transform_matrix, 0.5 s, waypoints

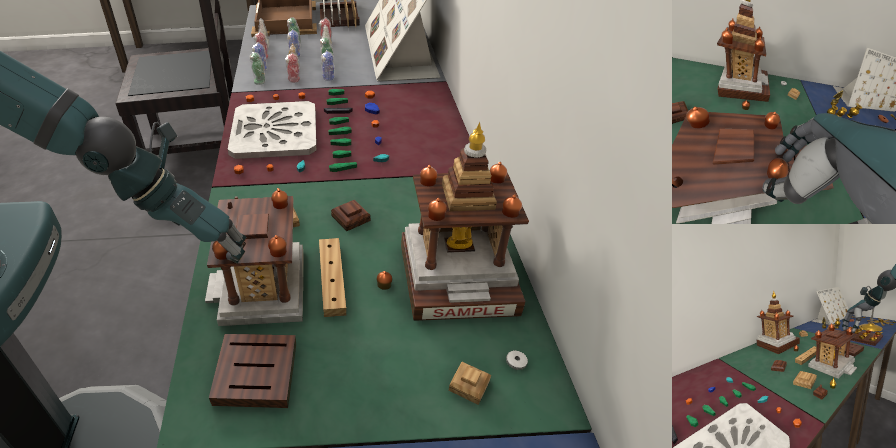R 494 9 172, 4 36 -93, 83 -53 -17, 36, tips 15 21 125, 24 73 126, 6 72 125. Base. Camera 685 -630 766, -1 75 -66, 100 -2 -4
matrix: 0.552 0.833 0.044 0.494 0.768 -0.528 0.361 0.009 0.324 -0.166 -0.931 0.172; gripper: 0.036; thumb: 0.015 0.021 0.125; index: 0.024 0.073 0.126; middle: 0.006 0.072 0.125
base: 0.000 0.000 0.000

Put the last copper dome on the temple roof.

matrix: 0.642 0.766 0.023 0.545 0.690 -0.591 0.419 0.016 0.335 -0.253 -0.908 0.220; gripper: 0.080; thumb: 0.015 0.000 0.125; index: 0.024 0.094 0.125; middle: 0.006 0.094 0.126
